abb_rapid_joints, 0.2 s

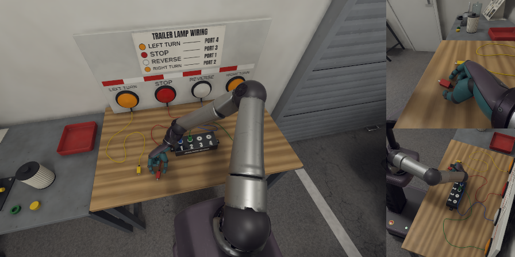R joints 21 70 45 97 6 47 -65, 370 229 16, -64 8 -77, 13 99 0, 22, tips 15 21 124, 15 72 125, 7 44 74, -10 40 66, -22 39 60. Torso joints 680. Base. Camera 17 138 759, 60 -13 -79, -21 -98 0
MoveAbsJ [20.6,70.5,44.8,96.6,5.9,47.2,-65.4], vmax, fine, tool0;
g_MoveTo 21.8;
Set_thumb [15.4,21.3,124.3];
Set_index [15.4,72.5,125.3];
Set_middle [6.7,43.7,73.7];
Set_ring [-9.8,40.1,65.8];
Set_little [-21.5,39.5,59.5];
Set_torso [680.4];
Set_base [0.0,0.0,0.0];

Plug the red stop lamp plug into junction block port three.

MoveAbsJ [24.4,69.7,45.6,101.8,8.8,39.7,-64.2], vmax, fine, tool0;
g_MoveTo 13.0;
Set_thumb [15.3,25.4,123.8];
Set_index [15.4,68.9,124.8];
Set_middle [6.6,43.8,73.6];
Set_ring [-9.8,40.2,65.5];
Set_little [-21.4,39.4,59.6];
Set_base [0.0,0.1,0.0];
